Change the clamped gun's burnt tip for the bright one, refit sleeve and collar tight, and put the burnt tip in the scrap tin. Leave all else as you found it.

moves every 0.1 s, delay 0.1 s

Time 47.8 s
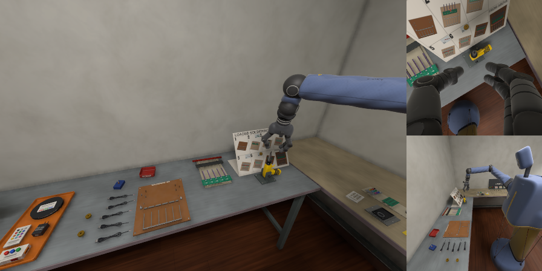C527 R604609432508597523595500468045t500465677i515533678m485533678e661517329 E484527

R507509522486500505500
R506508518488500504500
R504505513492500503500
R502502508495500502500
R501500503
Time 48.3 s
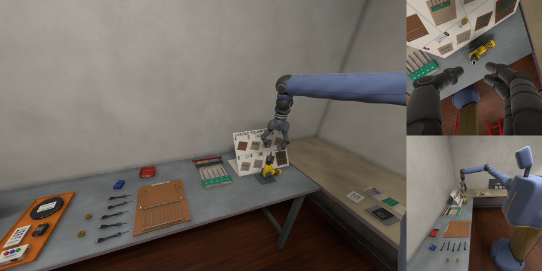C527 R607614441500600501595501468045t500465677i515533678m485533678e649514341 E484527

hold
hold
hold
hold
hold
hold
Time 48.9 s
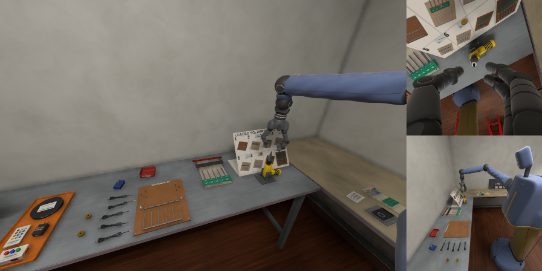C527 R608614442500600501595501468045t500465677i515533678m485533678e649514342 E484527

R498497498
hold
R499497498
R499498498499500500500
hold
R499499499500503500500t500503500i500496500m500496500
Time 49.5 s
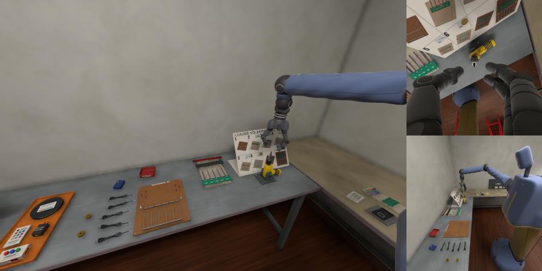C527 R607614442499600500595500468045t500465677i515533678m485533678e648514342 E484527

R500503499500519500500t500505500i500495500m500495500
R499509499500537500500t500505500i500495500m500495500e499510505
R499513500500547500500t500505499i500496499m500496499e499512506
R499513501500550500500t500513496i500490497m500490497e500514506
R499512500500550500500t500500501i500499500m500499500e501514505
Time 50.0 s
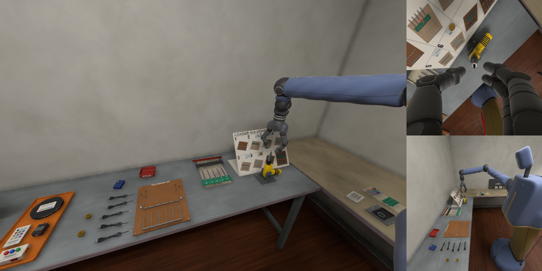C527 R607618442499600500566500425033t500472676i515527678m485527678e649518343 E484527

R499512499500551499500t500497501i500502501m500502501
R499511499500550500500t500494502
R499511499500550500500
R500511499500550500500e502512502
R500510498500549500500
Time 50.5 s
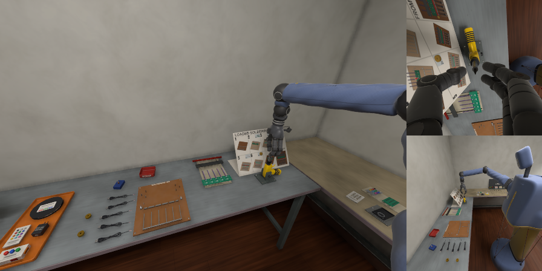C527 R607625443499600500480499402033t500471677i515527678m485527678e651525344 E484527

R500510497500550500500
R500510498500550500500
R500509498500550500500e501510502
R500508498500550500500
R499508497500550500500
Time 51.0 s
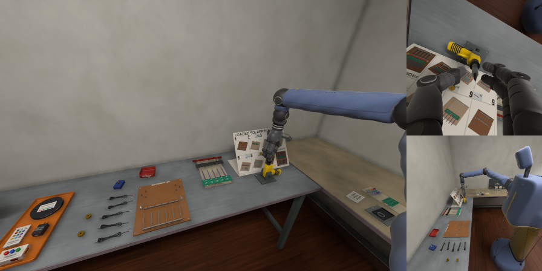C527 R608632442499600500411499455033t500471677i515527678m485527678e652530344 E484527

R499508497500550500500
R499507498500550500500e500511503
R499507498500550500500e500508502
R499507498500551500500e500509502
R499506497500550500500e500510502
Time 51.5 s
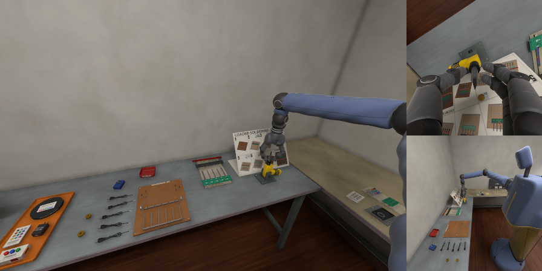C527 R608637442499600501409499542033t500471677i515527678m485527678e654535344 E484527

R499505498500551500500e500510502
R498504498500550500500e499509503
R498505498500550500500e499509503
R498504499500550500500e499510503
R498503499500550500500e499507502
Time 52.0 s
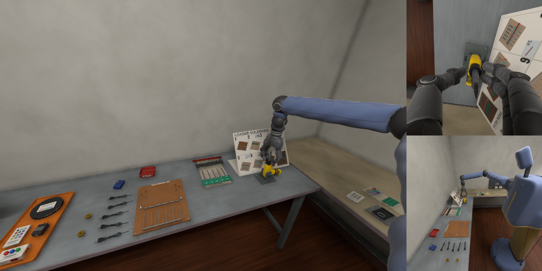C527 R608640442500600501477499597033t500471677i515527678m485527678e654539345 E484527

R498502499500551500500
R498500498500550500500
R498500498500543500500
R499499499500524500500
hold
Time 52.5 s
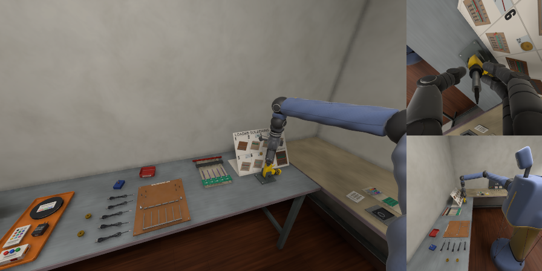C527 R607641442500600500556500583033t500471677i515527678m485527678e654542345 E484527

R499498499
hold
Rt500505500i500495500m500495500e499498501
Re498495501
Rt500505500i500495500m500495500
